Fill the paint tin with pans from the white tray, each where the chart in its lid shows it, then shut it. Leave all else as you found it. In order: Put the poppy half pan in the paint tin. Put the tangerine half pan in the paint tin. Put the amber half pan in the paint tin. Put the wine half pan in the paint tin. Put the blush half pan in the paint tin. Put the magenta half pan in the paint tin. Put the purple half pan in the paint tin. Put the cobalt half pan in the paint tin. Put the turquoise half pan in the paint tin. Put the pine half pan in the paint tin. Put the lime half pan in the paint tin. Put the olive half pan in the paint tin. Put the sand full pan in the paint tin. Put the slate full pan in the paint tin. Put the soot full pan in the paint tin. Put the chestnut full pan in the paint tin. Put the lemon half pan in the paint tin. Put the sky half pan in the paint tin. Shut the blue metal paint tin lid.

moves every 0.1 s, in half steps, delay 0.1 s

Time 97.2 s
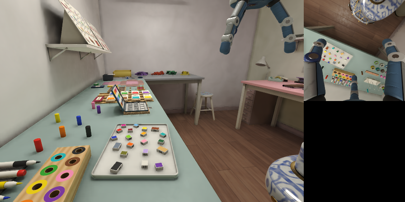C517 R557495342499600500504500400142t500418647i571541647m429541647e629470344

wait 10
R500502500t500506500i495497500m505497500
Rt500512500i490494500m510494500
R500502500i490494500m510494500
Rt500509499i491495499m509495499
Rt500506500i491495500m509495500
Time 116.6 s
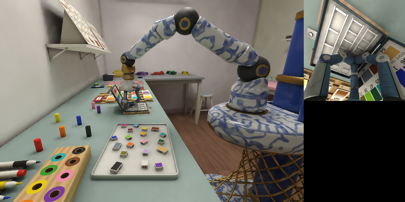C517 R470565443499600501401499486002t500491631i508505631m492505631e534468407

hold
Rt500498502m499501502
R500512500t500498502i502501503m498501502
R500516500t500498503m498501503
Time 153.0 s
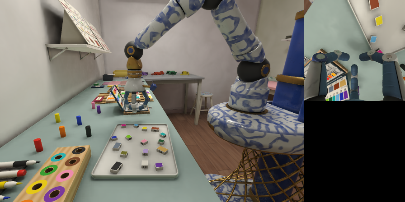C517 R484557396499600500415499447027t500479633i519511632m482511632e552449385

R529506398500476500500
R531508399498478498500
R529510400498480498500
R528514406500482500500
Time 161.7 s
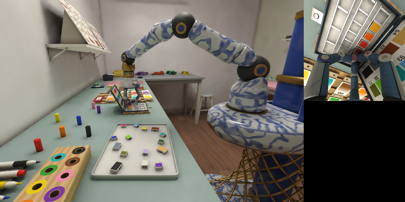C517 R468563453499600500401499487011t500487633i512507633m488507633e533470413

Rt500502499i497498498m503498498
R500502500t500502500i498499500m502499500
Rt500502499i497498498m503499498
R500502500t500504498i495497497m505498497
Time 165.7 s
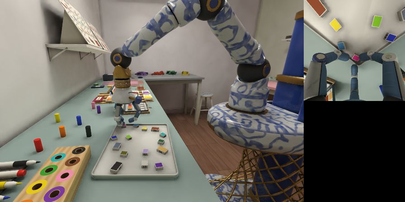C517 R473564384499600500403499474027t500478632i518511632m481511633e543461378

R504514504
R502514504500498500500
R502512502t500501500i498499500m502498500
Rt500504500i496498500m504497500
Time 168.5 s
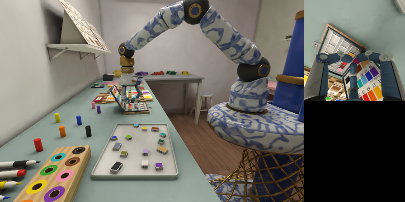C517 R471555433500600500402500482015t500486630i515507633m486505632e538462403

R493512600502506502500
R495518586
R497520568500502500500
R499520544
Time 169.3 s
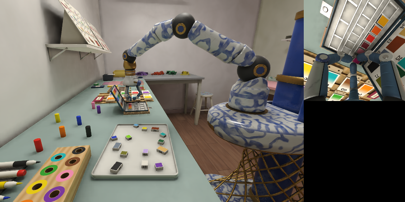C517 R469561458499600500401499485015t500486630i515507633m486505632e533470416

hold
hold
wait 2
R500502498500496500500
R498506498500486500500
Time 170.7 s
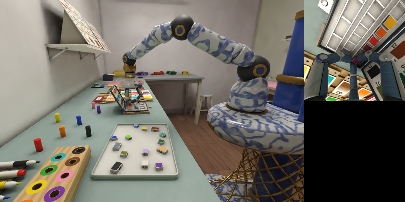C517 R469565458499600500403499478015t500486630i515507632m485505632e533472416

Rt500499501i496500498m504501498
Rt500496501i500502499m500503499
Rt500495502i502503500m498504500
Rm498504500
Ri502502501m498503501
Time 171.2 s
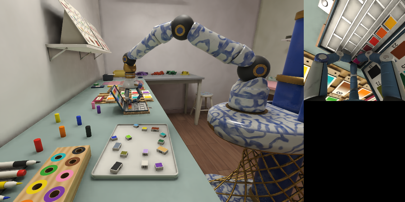C517 R469565458499600500403499478019t500482632i516509632m485508632e533472416

R500498500
R498494500
R494490499t500503500i498499500m502498500
R490490499t500506500i496497500m504497500
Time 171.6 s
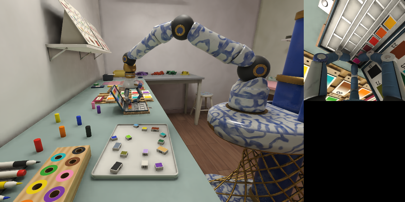C517 R469564458499600500403499478023t500481632i517510633m483510633e533471416

R490496499m505497500
Rt500504500i496497500m505497500
Rt500504500i495498500m505497500
R500500500t500499500i499500500m501500500
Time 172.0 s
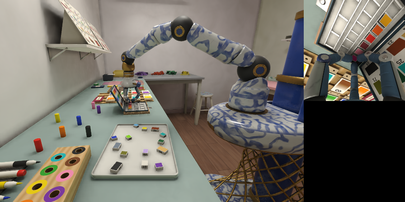C517 R467563458499600500403499478011t500487633i513507633m488507633e532472417

Rt500502499i496498498m504498498
R500502500t500502500i498499500m502499500
R500502500t500502500i498498499m503498499
R500504500t500503498i496497497m504497497
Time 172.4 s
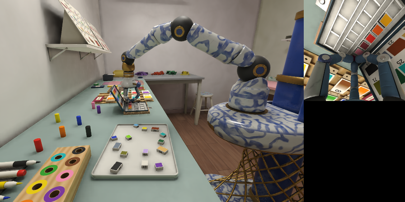C517 R467563458499600500403499478004t500489632i509505632m492505632e532473417

Rt500501500i499500500m499500500
R500506500i500500501m499501501
R500510500i501501502
R500512500
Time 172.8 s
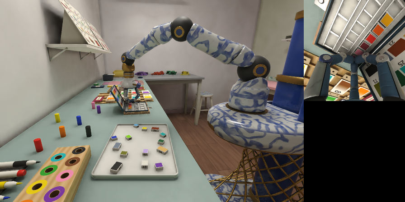C517 R467564458499600500403499478002t500491631i508505631m492504632e532473417

R500514500
R500514500t500499502m499501501
Ri502501502
hold
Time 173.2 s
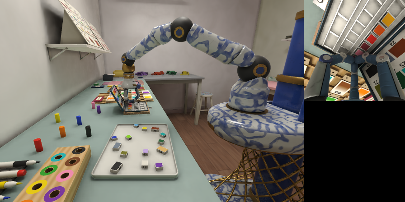C517 R467565458499600500403499478002t500491631i508505631m492505632e532473417

Ri502501503m499501502
R500506500t500494503i505503503m496503502
R500494498t500487503i511506503m489506502
R503480490t500483502i516509502m485509501
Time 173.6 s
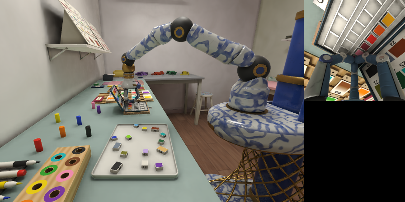C517 R467564458499600500403499478009t500487633i511506633m489506633e532473417

R512468461t500484501i512507501m490506500
R522466428t500496499i504502499m497502499e522450444
R528474404t500503499i499499499
R531482397i497498499m502499500
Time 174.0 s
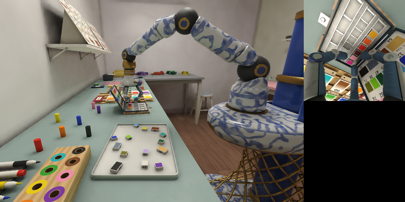C517 R471559445499600500403499478032t500475633i521512633m480512633e536464407

R531488395
R531490393
R531494393
R531494393
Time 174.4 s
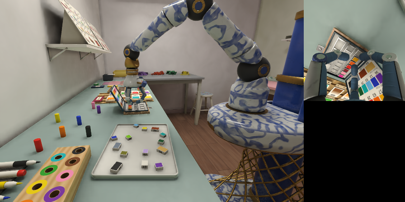C517 R479557420498600500403499478027t500478633i519511633m481511633e544455395

R531496393
R531498393
R531500393e534486447
R531500393
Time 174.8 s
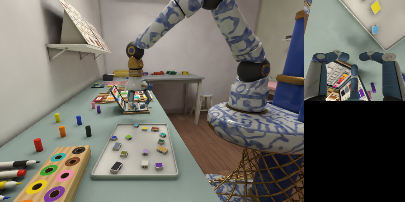C517 R484556400499600500403499478027t500478633i519511633m481511633e552450385

R531500393
R531502395
R531504395
R531504393
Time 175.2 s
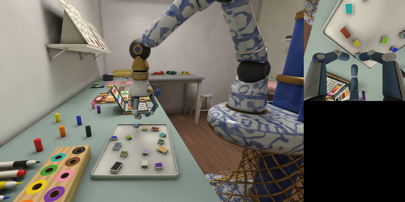C517 R491557378499600500403499478027t500478633i519511633m481511633e558448376

R533504395
R533506395
R531508393
R531508393e521512450
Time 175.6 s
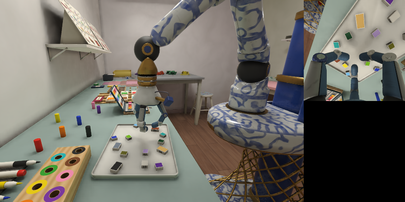C517 R498558356499600500403499478027t500478633i519511633m481511633e563449367

R531510395
R531512401
R525514414500502500500
R522514430
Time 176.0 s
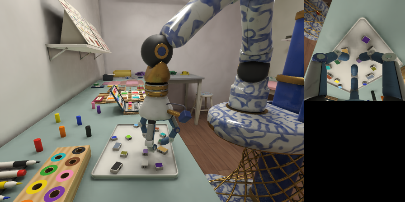C517 R504561335499600501402499478027t500478633i519511633m481511633e567452358

R513512449
R509512469
R504508482
R503508492
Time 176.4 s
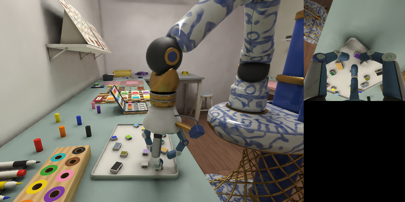C517 R506563327499600501402499479027t500478633i519511633m481511633e568455354

hold
hold
hold
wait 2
R500506502
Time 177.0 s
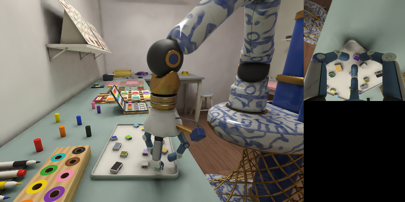C517 R506564327499600500402499479027t500478633i519511633m481511633e568455354

R502514504500502500500
R502516504
R500512502t500502500i497499500m502498500
Rt500504500i495498500m504497500
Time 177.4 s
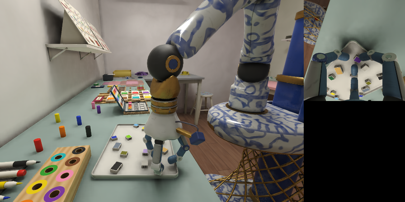C517 R507566328499600500402499479026t500479633i518510633m482511633e567456353

R500504500t500504500m504497500
Rt500504500i496497500m505497500
Rt500504500i497498500m504498500
Rt500504500i500500499m501500500
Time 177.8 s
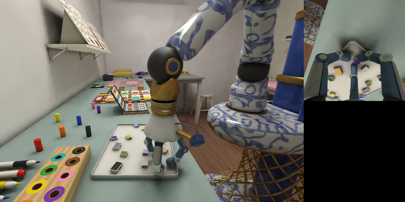C517 R507567327499600500402499479017t500484633i515508633m485508633e567456353

Rt500500498i497499497m503499497
Rt500501498i494498496m505498496
Rt500500498i494497497
hold
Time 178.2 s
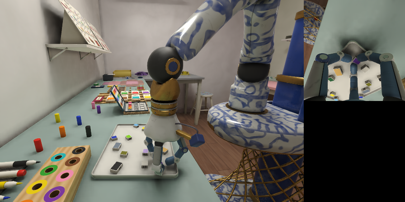C517 R507567327499600500402499479015t500485631i515507632m485506633e567456353

Rm506499497
hold
hold
R500484504
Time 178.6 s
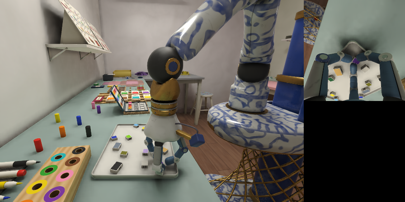C517 R507567327499600500402499479015t500486631i515506632m485506633e567456353

R497468514
R489462543500502500500
R482464573
R476470596
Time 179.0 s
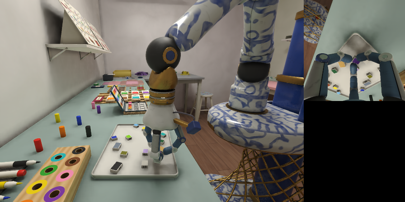C517 R504560336499600500402499480015t500486631i515506632m485506633e568451358

R475476606500502500500e491478545
R474482612e487482543
R474486612500502498500e483486542
R472490612
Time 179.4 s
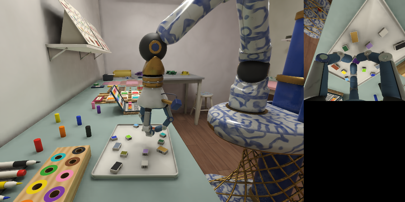C517 R499556358499600500402499481015t500486631i515506632m485506633e565447368

R472494610502502500500
R474494610502504500500
R474494612
R472498612
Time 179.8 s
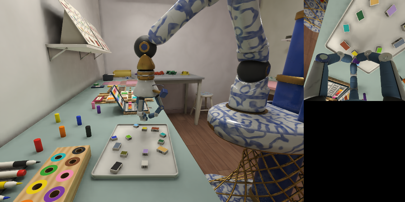C517 R493555384500600500401500483015t500486631i515506632m485506633e560446377

R472500612500502500500
R474504612
R474506612502502502500e466516537
R474510608
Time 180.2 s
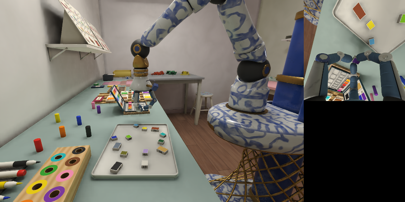C517 R487556408499600500401499484015t500486631i515506632m485506633e553448386

R475510604502502500500
R478516594500502500500
R482520578
R486520553
